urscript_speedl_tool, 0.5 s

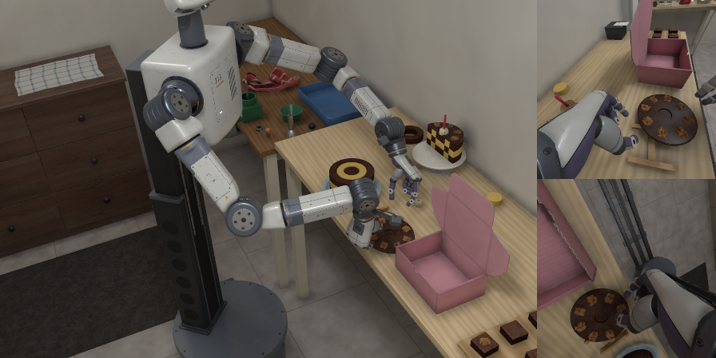R 208 1204 1342, 44 65 62, -52 75 -42, 18, tips 15 23 124, 16 70 125, 6 44 73, -10 40 65, -21 39 59. L 310 1198 1501, -32 88 -35, -84 -10 53, 24, tips 15 -20 124, 15 -75 125, 6 -43 74, -10 -40 66, -21 -39 59. Base. Camera 1271, -5 59 81, 100 9 0

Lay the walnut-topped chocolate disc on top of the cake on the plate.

speedl(in_tool([0.000, 0.000, 0.000, 0.00, 0.00, 0.00]), a=5) # right
rq_move(189) # right
set_thumb([-0.001, -0.007, 0.001]) # right
set_index([0.000, 0.008, 0.000]) # right
set_middle([0.000, 0.000, 0.000]) # right
set_ring([0.000, 0.000, 0.002]) # right
set_little([0.000, 0.000, 0.000]) # right
speedl(in_tool([0.005, -0.032, 0.028, -0.06, -0.03, 0.06]), a=5) # left
rq_move(191) # left
set_thumb([0.000, 0.000, 0.000]) # left
set_index([0.000, 0.000, 0.000]) # left
set_middle([0.000, 0.000, 0.000]) # left
set_ring([0.000, 0.000, 0.000]) # left
set_little([0.000, 0.000, 0.000]) # left
set_base([0.000, 0.000, 0.000])
